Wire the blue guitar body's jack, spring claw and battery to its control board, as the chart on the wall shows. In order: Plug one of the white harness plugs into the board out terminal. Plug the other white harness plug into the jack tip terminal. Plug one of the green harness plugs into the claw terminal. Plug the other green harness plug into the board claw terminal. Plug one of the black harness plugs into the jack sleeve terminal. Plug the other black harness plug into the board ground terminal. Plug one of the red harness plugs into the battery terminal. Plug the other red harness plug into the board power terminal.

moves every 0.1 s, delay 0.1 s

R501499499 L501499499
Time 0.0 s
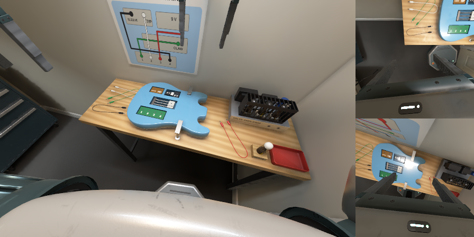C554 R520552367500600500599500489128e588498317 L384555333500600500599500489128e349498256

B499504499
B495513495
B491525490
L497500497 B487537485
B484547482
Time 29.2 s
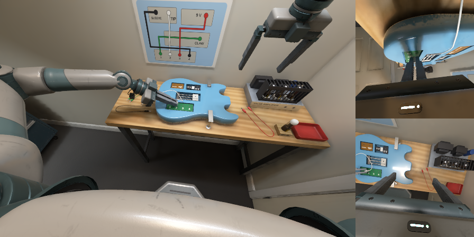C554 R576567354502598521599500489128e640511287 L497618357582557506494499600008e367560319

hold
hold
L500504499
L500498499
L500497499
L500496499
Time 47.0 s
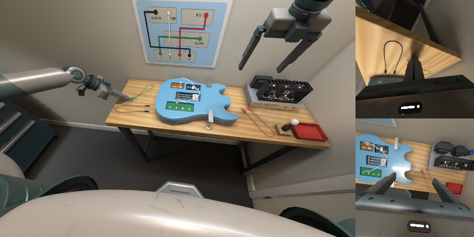C554 R576567354502598521599500489128e640511287 L423633379550582528451500587002e345555290

hold
hold
hold
L501489500500502500500
L501479502500505501500
L501473508500514501500
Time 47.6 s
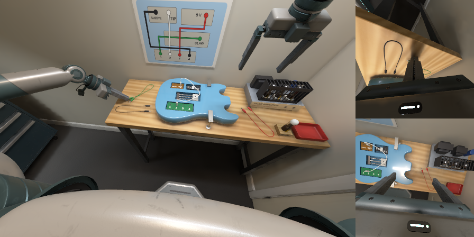C554 R576567354502598521599500489128e640511287 L423631379550582527453500588002e346554290

L501476514499524502500
L501485523499531501500
L502495528499534500500e536503554
L502507526500534499500
L502516520501532498500
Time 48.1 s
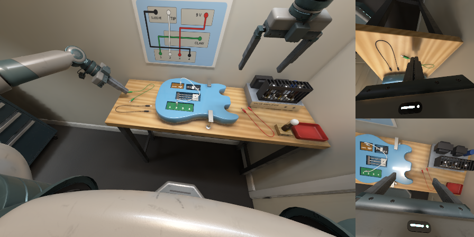C554 R576567354502598521599500489128e640510287 L423626388556583504491501600002e356554306

L502519511501522498500
L501517505501512499500
L501512501
L500506499
L501503499
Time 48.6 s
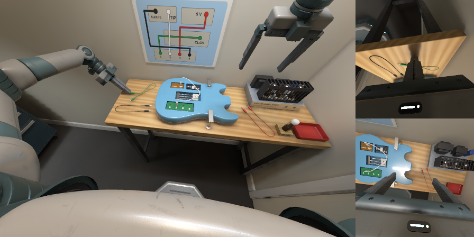C554 R576566354502598521599500489128e640510287 L423632391557582494511500599002e363558315

hold
hold
hold
hold
L500500499500500500524
